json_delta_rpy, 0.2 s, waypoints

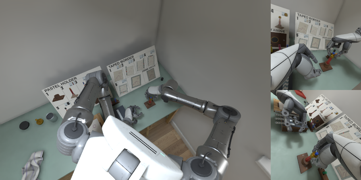R 554 -5 113, -1 -1 -100, 5 100 -1, 16, tips 16 34 134, 26 68 135, 7 66 134, -11 45 61. L 430 53 113, 49 -59 -64, -77 -64 0, 13, tips 15 -30 134, 17 -71 136, 7 -47 80, -11 -43 71. Base. Camera 57 -23 1139, 46 13 -88, 28 -96 0

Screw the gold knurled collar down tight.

{"right": {"position": {"x": -0.1, "y": 0.6, "z": -0.9}, "rotation": {"roll": 0.7, "pitch": -0.1, "yaw": -25.5}, "grip": 0.02, "thumb": {"thumb_x": 0.8, "thumb_y": 18.2, "thumb_z": -6.7}, "index": {"index_x": -1.8, "index_y": -9.6, "index_z": -3.0}, "middle": {"middle_x": -0.5, "middle_y": -8.3, "middle_z": -3.6}, "ring": {"ring_x": -1.0, "ring_y": 2.0, "ring_z": -1.0}}, "left": {"position": {"x": 0.4, "y": 0.0, "z": -0.2}, "thumb": {"thumb_x": 0.1, "thumb_y": 0.2, "thumb_z": 0.0}, "index": {"index_x": -0.1, "index_y": 0.4, "index_z": 0.0}, "middle": {"middle_x": -0.4, "middle_y": 0.6, "middle_z": -0.7}, "ring": {"ring_x": 0.0, "ring_y": 0.0, "ring_z": 0.1}}, "base": {"forward": -0.1, "left": 0.1, "turn_left": 0.0}}
